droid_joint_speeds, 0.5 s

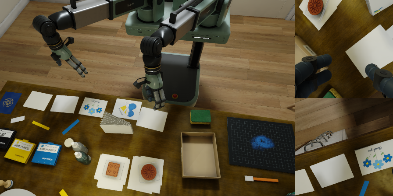R joints 31 105 158 0 -105 -106, 529 -456 944, 0 0 -100, 26 97 0, 126, tips 0 -75 146, 12 74 147, -12 74 147. L joints -24 103 144 -15 -83 65, 651 -32 943, 41 10 -91, -67 -64 -37, 44, tips 0 37 146, 12 -24 147, -12 -24 147. Torso joints 526. Camera 1015 46 1642, -48 -14 -87, -19 98 -5

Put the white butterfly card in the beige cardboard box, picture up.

[0.00, 0.00, 0.000, 0.00, 0.00, 0.00, 0.00, 0.000, 0.000, 0.000, 0.000, 0.000, 0.000, 0.000, 0.000, 0.000, -0.31, -0.14, -0.004, -0.19, 0.44, -0.38, 0.90, 0.000, -0.038, -0.010, 0.000, 0.022, -0.008, 0.000, 0.022, -0.008, 0.000]
